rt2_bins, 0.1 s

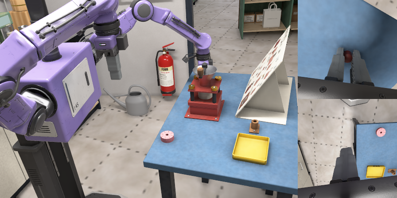R 340 -151 368, 0 0 -100, 0 100 0, 0. L 536 499 15, -1 0 -100, -12 99 0, 17. Base. Camera 634 -855 710, -24 83 -50, 97 22 -11

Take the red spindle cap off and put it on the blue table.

0 128 128 128 128 128 128 255 128 128 128 128 128 128 158 128 128 128
